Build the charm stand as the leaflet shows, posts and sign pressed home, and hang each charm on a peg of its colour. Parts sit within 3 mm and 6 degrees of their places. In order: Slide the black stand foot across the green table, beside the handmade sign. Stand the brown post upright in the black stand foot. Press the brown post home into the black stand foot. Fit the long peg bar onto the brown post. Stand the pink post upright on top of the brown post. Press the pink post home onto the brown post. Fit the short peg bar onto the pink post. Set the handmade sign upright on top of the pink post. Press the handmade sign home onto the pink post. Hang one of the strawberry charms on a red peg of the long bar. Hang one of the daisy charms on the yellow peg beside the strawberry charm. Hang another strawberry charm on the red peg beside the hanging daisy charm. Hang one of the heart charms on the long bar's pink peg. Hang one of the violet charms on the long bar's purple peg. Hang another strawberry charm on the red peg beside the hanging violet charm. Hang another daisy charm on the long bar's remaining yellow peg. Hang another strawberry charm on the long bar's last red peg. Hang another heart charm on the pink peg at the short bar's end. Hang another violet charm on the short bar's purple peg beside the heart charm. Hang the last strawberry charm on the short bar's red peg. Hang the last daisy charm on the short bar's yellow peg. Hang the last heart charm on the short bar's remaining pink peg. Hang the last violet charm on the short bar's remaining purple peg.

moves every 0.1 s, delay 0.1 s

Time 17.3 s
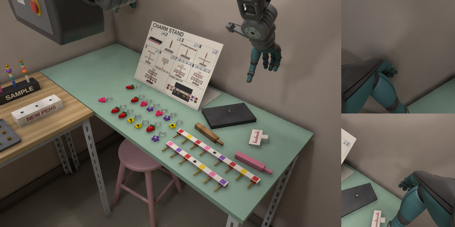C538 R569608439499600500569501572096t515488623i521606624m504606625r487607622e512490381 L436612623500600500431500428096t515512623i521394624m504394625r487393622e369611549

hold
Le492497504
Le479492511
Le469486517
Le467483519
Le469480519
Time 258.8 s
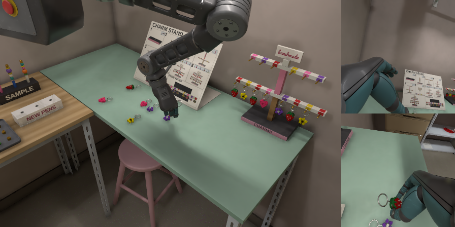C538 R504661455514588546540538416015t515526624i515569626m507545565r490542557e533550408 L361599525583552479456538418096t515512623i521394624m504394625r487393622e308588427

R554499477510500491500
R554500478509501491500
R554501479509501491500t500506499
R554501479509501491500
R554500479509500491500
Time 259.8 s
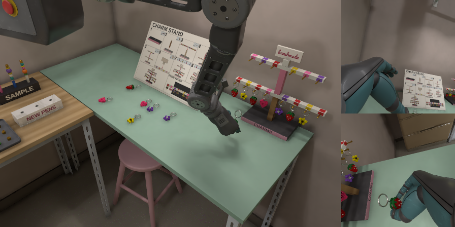C538 R560660435538561570551549430015t515526624i515569626m507545565r490542557e529537391 L361599525583552479456538418096t515512623i521394624m504394625r487393622e308588427

R555499484507501492500t500507498i501492498
R555499485507501491500t500510498i501491498r500500499
R555498487507500491500t501511498i502490498m500500499
R556497488507500492500t501512497i502488497r500501499
R556496488506501492500t501513497i502486497
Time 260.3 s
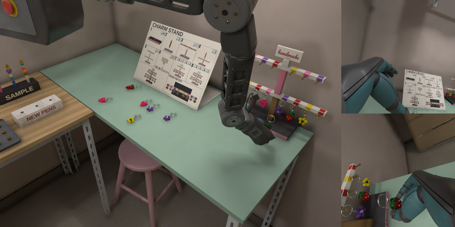C538 R588659428545545577558550436015t515527624i515568625m507545564r490542557e530542395 L361599525583552479456538418096t515512623i521394624m504394625r487393622e308588427

R556495489506501492500t501514496m500500499
R555494492506501492500
R550494493505501493500
R540494495504501495500t501513497
R526496497503501496500
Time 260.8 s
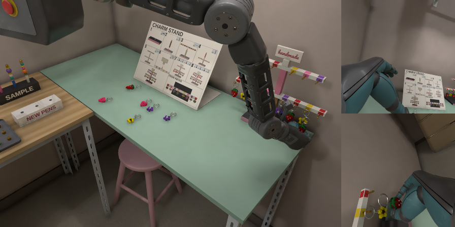C538 R615656424551531580564548441014t515528624i515569626m507545563r490543556e531554404 L361599525583552479456538418096t515512623i521394624m504394625r487393622e308588427

R512498498
Rt501509498i501490497
R500500500t501505499i501494498
Rm500500501r500499501
Rm500500502
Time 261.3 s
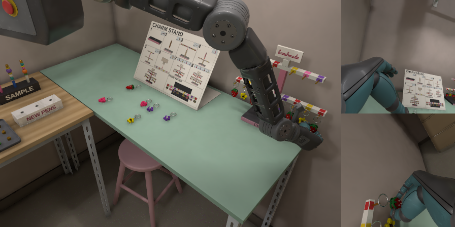C538 R620655423552528581565548441015t515527624i515569625m507545563r490543556e531556405 L361599525583552479456538418096t515512623i521394624m504394625r487393622e308588427

R501501501499500499500
R502501503497500497500
R504502505496500496500
R505501507497500497500
R508500509498500498500
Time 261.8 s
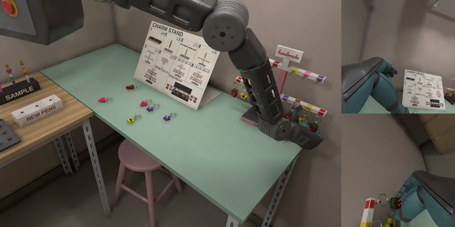C538 R621655425553529580567543440015t515526624i516569625m507545565r490542557e531558407 L361599525583552479456538418096t515512623i521394624m504394625r487393622e308588427

R509500511
R510502511
R508503509
R505507505
R502508501t500504499i500495499r500500501
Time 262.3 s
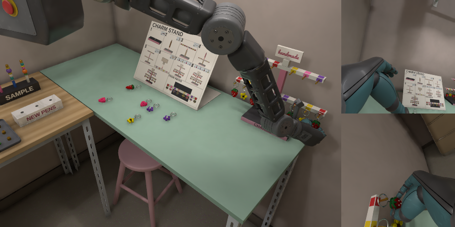C538 R626656430553530579568542439015t515526624i516569625m507545565r490542557e530562410 L361599525583552479456538418096t515512623i521394624m504394625r487393622e308588427

R499507500t500501500i500498500r500500501
Rt500499500i500501500r500500499
Rt500497500i500503500r500500499
Rt500497500i500504500
Rt500497500
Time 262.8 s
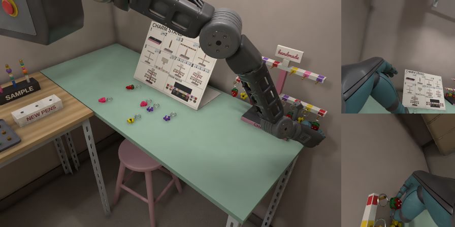C538 R626658430553530579568542439019t515524624i515571625m507545565r490542557e529564411 L361599525583552479456538418096t515512623i521394624m504394625r487393622e308588427

Rt500497500i500501500m500499504r500499504
Rm500499507r500498506
Rm499499507r500498506
Rm499500505r500499505
hold
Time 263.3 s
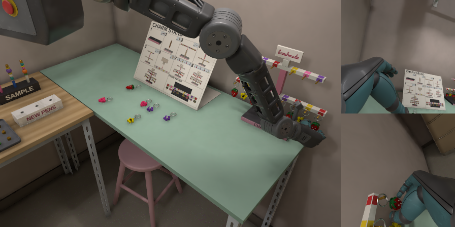C538 R626658430553530579567542439022t515521624i515573625m506543572r490540563e529564411 L361599525583552479456538418096t515512623i521394624m504394625r487393622e308588427

hold
R492500491m500500501r500500501
R482501485500501501500
R470504489499502505500e505475486
R461506503499502509500e506470486
